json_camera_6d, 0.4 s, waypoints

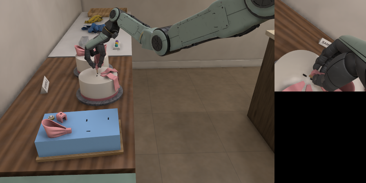R -209 -138 1197, 0 86 51, -100 0 1, 9, tips 20 40 149, 31 68 150, 8 69 150, -13 51 67. Base. Camera 1523, -1 -86 -51
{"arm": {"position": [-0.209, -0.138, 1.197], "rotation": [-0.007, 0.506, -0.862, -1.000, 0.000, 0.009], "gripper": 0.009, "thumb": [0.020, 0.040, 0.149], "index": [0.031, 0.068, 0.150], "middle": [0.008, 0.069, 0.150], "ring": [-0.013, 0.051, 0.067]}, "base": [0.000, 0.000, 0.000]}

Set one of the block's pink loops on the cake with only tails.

{"arm": {"position": [-0.210, -0.140, 1.210], "rotation": [0.027, 0.511, -0.859, -1.000, 0.013, -0.024], "gripper": 0.000, "thumb": [0.020, 0.049, 0.146], "index": [0.030, 0.063, 0.148], "middle": [0.008, 0.064, 0.148], "ring": [-0.013, 0.051, 0.068]}, "base": [0.000, 0.000, 0.000]}
